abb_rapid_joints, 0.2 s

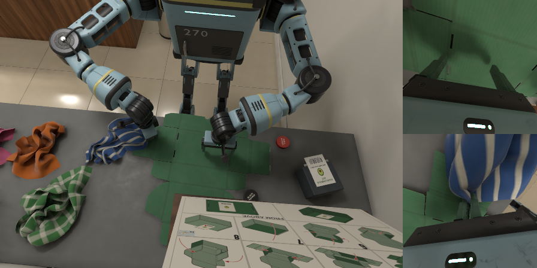R joints 100 42 -102 103 -100 75 -60, 461 -201 27, -1 0 -100, -83 -55 1, 5. L joints 101 21 -99 87 83 -78 67, 499 82 40, -1 1 -100, 0 -100 -1, 100. Torso joints 466. Base. Camera 858 29 896, -44 -2 -90, -10 99 3
T_ROB_R: MoveAbsJ [100.3,41.8,-101.6,103.5,-100.2,75.1,-60.1], vmax, fine, tool0;
T_ROB_R: g_MoveTo 4.8;
T_ROB_L: MoveAbsJ [100.8,21.2,-99.2,87.3,83.3,-78.4,67.2], vmax, fine, tool0;
T_ROB_L: g_MoveTo 100.0;
Set_torso [466.5];
Set_base [0.0,0.0,0.0];

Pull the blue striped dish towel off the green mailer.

T_ROB_R: MoveAbsJ [100.2,41.9,-101.6,103.5,-100.3,75.0,-60.1], vmax, fine, tool0;
T_ROB_R: g_MoveTo 0.0;
T_ROB_L: MoveAbsJ [99.9,12.3,-97.8,79.4,83.3,-79.6,67.3], vmax, fine, tool0;
Set_base [0.0,-0.1,0.0];
